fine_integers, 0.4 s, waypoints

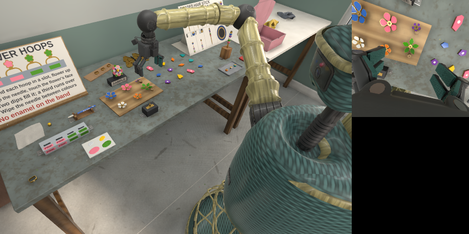R 609 -439 130, 0 -1 -100, -57 -82 1, 112. Base. Camera 391 396 706, 5 -69 -72, -99 -15 7
60859,-43870,12960,29894,-9374,25,11193,0,0,0

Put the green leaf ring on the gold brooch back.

61836,-44216,9228,29321,-11056,12,8691,2,0,1
